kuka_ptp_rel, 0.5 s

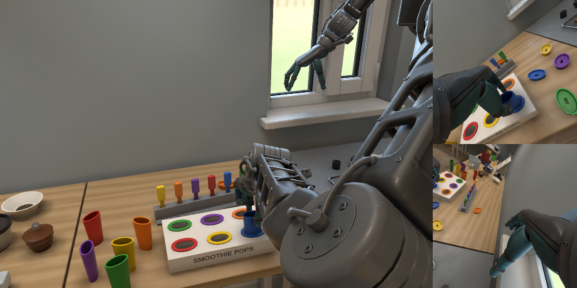R joints 2 138 -39 139 36 4 70, 354 -379 293, 0 0 -100, 91 42 0, 96, tips 15 -12 123, 21 106 124, 4 106 125, -13 107 122. L joints 28 59 -69 125 33 -42 21, 365 121 95, 2 -2 -100, -64 77 -3, 23, tips 15 -22 124, 15 -74 125, 6 -45 64, -10 -43 56. Torso joints 523. Base. Camera 150 740 568, 41 -82 -40, -90 -43 -4

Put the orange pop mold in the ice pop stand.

R: PTP_REL {A1 0.03, A2 0.08, A3 -0.07, A4 0.00, A5 -0.01, A6 0.08, A7 -0.01}
L: PTP_REL {A1 11.35, A2 1.11, A3 -0.61, A4 -7.38, A5 24.91, A6 1.60, A7 -21.98}
L: GRIP(28.6)
L: SET_index({index_x 0.0, index_y 1.9, index_z 0.0})
L: SET_middle({middle_x 0.0, middle_y 0.6, middle_z 6.6})
L: SET_ring({ring_x 0.1, ring_y 1.5, ring_z 5.5})
